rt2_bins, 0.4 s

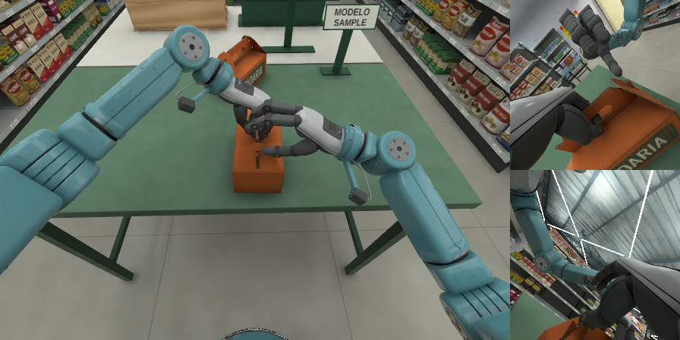R 477 -11 170, 17 89 -42, 8 42 91, 52, tips 12 13 124, 21 80 125, 4 81 125. L 572 -5 91, 0 -11 -99, 1 99 -11, 0, tips 15 -42 122, 21 -56 124, 4 -56 124. Base. Head 0 53. Camera 179 0 468, 61 0 -79, 0 -100 0

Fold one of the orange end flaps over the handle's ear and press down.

0 135 73 122 112 131 106 115 130 128 128 128 128 128 128 128 128 128 128 130 128 128 128 255 129 125 127 128 129 128 128 129 128 128 128 128 128 128
